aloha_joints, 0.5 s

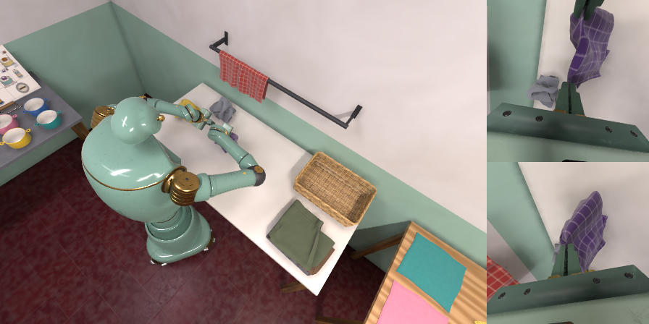R joints 74 31 -86 116 61 -93 22, 504 -59 203, 61 17 -77, -78 0 -62, 3. L joints 57 29 -67 116 60 -103 12, 501 65 201, 60 -17 -78, -80 1 -61, 2. Torso joints 368. Base. Camera -118 -605 1288, 43 29 -86, 64 -77 6
[1.000, 0.497, -1.168, 2.031, 1.048, -1.805, 0.207, 0.02, 1.294, 0.546, -1.502, 2.025, 1.060, -1.616, 0.385, 0.03, 0.368, 0.000, 0.000, 0.000]

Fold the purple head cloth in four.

[1.001, 0.495, -1.169, 2.031, 1.048, -1.810, 0.211, 0.03, 1.293, 0.549, -1.501, 2.028, 1.058, -1.615, 0.385, 0.04, 0.368, 0.017, 0.028, 0.000]
